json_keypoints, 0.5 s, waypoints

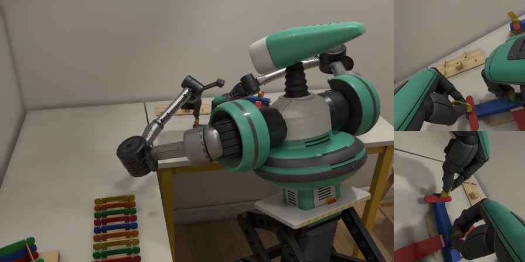R 513 0 54, 12 -2 -99, 92 38 10, 4, tips 15 36 124, 23 55 125, 6 54 125, -10 43 56, -22 42 50. L 548 86 82, 7 -19 -98, -97 20 -11, 0, tips 15 -41 124, 17 -52 126, 7 -45 62, -10 -43 56, -22 -42 51. Base. Camera -713 762 828, 76 -41 -50, -47 -88 1
{"right": {"points": [499.3, 2.6, 173.0, 502.4, -4.8, 52.7, 524.3, 4.3, 55.0], "thumb": [15.0, 35.7, 123.8], "index": [23.5, 55.3, 124.8], "middle": [6.0, 53.6, 124.6], "ring": [-10.2, 42.8, 55.5], "little": [-21.8, 41.8, 50.4]}, "left": {"points": [539.4, 108.9, 199.9, 537.9, 88.1, 81.2, 557.3, 84.0, 83.4], "thumb": [15.1, -40.5, 123.8], "index": [16.5, -51.9, 125.5], "middle": [6.7, -45.4, 62.5], "ring": [-10.2, -43.5, 55.6], "little": [-22.1, -42.1, 50.9]}, "base": [0.0, 0.0, 0.000]}

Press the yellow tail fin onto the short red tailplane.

{"right": {"points": [500.6, 2.4, 161.0, 504.0, -4.9, 40.9, 522.5, 2.7, 42.6], "thumb": [16.3, 51.3, 118.9], "index": [21.9, 48.8, 122.6], "middle": [5.6, 45.9, 120.9], "ring": [-10.3, 43.1, 55.2], "little": [-21.1, 40.9, 51.0]}, "left": {"points": [542.3, 110.5, 186.0, 540.4, 88.7, 67.6, 559.8, 84.1, 69.8], "thumb": [21.0, -66.7, 111.7], "index": [21.8, -24.6, 111.1], "middle": [6.7, -44.6, 63.2], "ring": [-10.4, -42.9, 55.8], "little": [-21.3, -41.3, 50.8]}, "base": [0.0, -0.1, 0.000]}
